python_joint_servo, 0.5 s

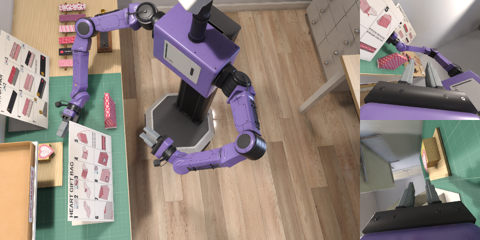R joints 69 49 65 78 120 -43 81, 669 -263 91, 93 33 -15, -14 -5 -99, 30. L joints 118 45 24 112 71 -68 97, 433 70 275, 2 -100 2, -62 0 79, 30. Torso joints 826. Base. Camera 758 391 1638, -32 -17 -93, -65 75 9
right.servo_j([1.196, 0.859, 1.137, 1.366, 2.098, -0.742, 1.413])
right.gripper.move(0.030)
left.servo_j([2.061, 0.780, 0.421, 1.958, 1.239, -1.193, 1.701])
left.gripper.move(0.030)
torso.move(0.826)
base.move(0.000, 0.000, 0.000)

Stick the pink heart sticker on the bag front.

right.servo_j([1.130, 0.584, 1.132, 0.932, 1.953, -0.709, 1.677])
left.servo_j([2.060, 0.779, 0.422, 1.956, 1.239, -1.195, 1.702])
